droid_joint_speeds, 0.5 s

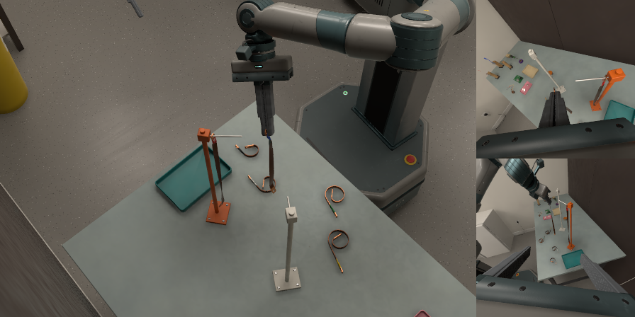R joints 79 40 -38 82 -66 97 -21, 652 -191 1303, -1 79 -61, 94 -20 -27, 128. L joints 127 25 -117 102 -91 101 108, 649 251 1251, 31 58 -76, 70 -68 -23, 2. Torso joints 774. Camera 1094 870 2474, -25 -43 -87, -82 57 -5

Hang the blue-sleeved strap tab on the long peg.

[0.00, 0.00, 0.00, 0.00, 0.00, 0.00, 0.00, 0.00, -0.05, -0.08, 0.00, -0.13, -0.04, -0.01, -0.07, 1.00, 0.000]
